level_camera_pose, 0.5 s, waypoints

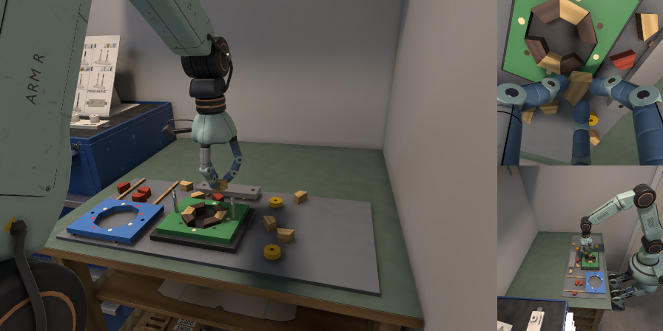R -80 303 622, 1 100 -1, 35 1 94, 23, tips 0 -22 147, 15 11 145, -15 10 145. Base. Camera 417, -2 41 91, 100 4 0
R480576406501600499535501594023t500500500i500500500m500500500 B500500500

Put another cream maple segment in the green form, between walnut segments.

R475584409500600500530500596008t500506498i498497499m501497499
